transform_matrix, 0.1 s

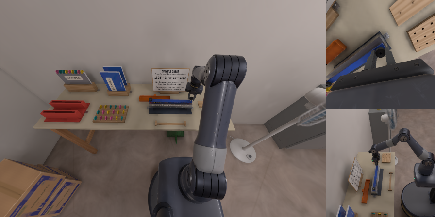R 585 -61 122, 0 0 -100, -34 -94 0, 27. Base. Head 0 52. Camera 17 153 723, 62 0 -79, 0 -100 0
matrix: 0.940 -0.341 -0.004 0.585 -0.341 -0.940 0.002 -0.061 -0.004 -0.001 -1.000 0.122; gripper: 0.027
base: 0.000 0.000 0.000
head: -0.001 0.907

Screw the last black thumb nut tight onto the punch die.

matrix: 0.940 -0.342 -0.003 0.585 -0.342 -0.940 0.002 -0.061 -0.004 -0.001 -1.000 0.122; gripper: 0.017
head: -0.003 0.907
